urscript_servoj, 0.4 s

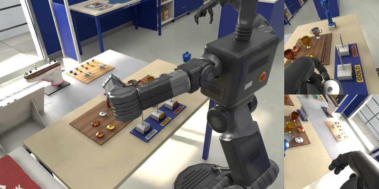R joints 74 57 -39 74 90 -92 -32, 519 -397 376, 1 0 -100, 71 71 0, 69, tips 15 5 124, 23 89 126, 7 88 126, -10 40 66, -21 39 60. L joints -6 92 -13 113 127 -56 -46, 289 321 177, -30 -19 -94, -55 84 1, 26, tips 16 -19 107, 16 -75 107, 6 -45 63, -10 -42 56, -22 -42 51. Torso joints 386. Base. Camera -518 865 926, 67 -47 -58, -60 -80 -6
servoj([1.2997, 0.9948, -0.6724, 1.2914, 1.5711, -1.6105, -0.5513]) # right
rq_move(72) # right
set_thumb([0.015, 0.005, 0.124]) # right
set_index([0.023, 0.089, 0.126]) # right
set_middle([0.007, 0.088, 0.126]) # right
set_ring([-0.010, 0.040, 0.066]) # right
set_little([-0.021, 0.039, 0.060]) # right
servoj([-0.1069, 1.5999, -0.2212, 1.9720, 2.2112, -0.9711, -0.7995]) # left
rq_move(187) # left
set_thumb([0.016, -0.019, 0.107]) # left
set_index([0.016, -0.075, 0.107]) # left
set_middle([0.006, -0.045, 0.063]) # left
set_ring([-0.010, -0.042, 0.056]) # left
set_little([-0.022, -0.042, 0.051]) # left
set_torso([0.386])
set_base([0.000, 0.000, 0.0000])

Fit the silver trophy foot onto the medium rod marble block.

rq_move(71) # right
set_thumb([0.015, 0.004, 0.124]) # right
set_index([0.024, 0.089, 0.126]) # right
set_middle([0.007, 0.088, 0.125]) # right
servoj([-0.1089, 1.5005, -0.2096, 1.9756, 2.1090, -1.0373, -0.7915]) # left
rq_move(227) # left
set_thumb([0.017, -0.024, 0.105]) # left
set_index([0.017, -0.070, 0.106]) # left
set_ring([-0.010, -0.042, 0.057]) # left
set_base([0.000, 0.000, -0.0003])
